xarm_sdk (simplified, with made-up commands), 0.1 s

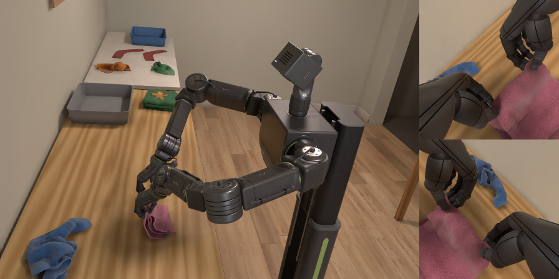R 532 -67 95, -13 12 -98, 96 24 -10, 4, tips 13 35 103, 16 52 105, 3 51 106, -11 47 103, -24 46 92. L 533 34 95, -13 -12 -98, -96 27 10, 2, tips 15 -35 103, 16 -51 105, 3 -50 105, -10 -49 101, -23 -46 92. Base. Camera 551 1151 964, -16 -88 -46, -99 13 10
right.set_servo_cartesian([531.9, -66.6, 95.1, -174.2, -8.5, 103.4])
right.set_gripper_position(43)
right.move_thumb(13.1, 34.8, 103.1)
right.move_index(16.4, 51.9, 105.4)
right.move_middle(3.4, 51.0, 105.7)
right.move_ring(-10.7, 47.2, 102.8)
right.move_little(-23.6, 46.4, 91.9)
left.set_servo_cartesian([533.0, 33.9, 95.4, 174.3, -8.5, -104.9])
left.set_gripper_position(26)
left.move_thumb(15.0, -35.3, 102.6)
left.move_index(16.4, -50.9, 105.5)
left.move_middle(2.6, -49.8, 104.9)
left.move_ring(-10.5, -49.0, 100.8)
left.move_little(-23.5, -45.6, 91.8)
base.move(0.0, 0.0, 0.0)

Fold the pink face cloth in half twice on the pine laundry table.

right.set_servo_cartesian([530.7, -66.9, 98.5, -173.7, -8.8, 103.3])
right.set_gripper_position(0)
right.move_thumb(15.8, 55.6, 92.8)
right.move_index(16.5, 36.6, 99.6)
right.move_middle(3.8, 43.2, 102.3)
right.move_ring(-10.4, 44.9, 101.8)
right.move_little(-23.5, 46.3, 91.9)
left.set_servo_cartesian([532.8, 33.3, 98.7, 173.7, -8.5, -104.8])
left.set_gripper_position(0)
left.move_thumb(15.7, -55.0, 92.7)
left.move_index(16.6, -36.4, 100.2)
left.move_middle(3.5, -43.6, 101.9)
left.move_ring(-10.5, -48.8, 100.7)
left.move_little(-23.4, -45.5, 91.8)
base.move(0.0, -0.1, 0.0)
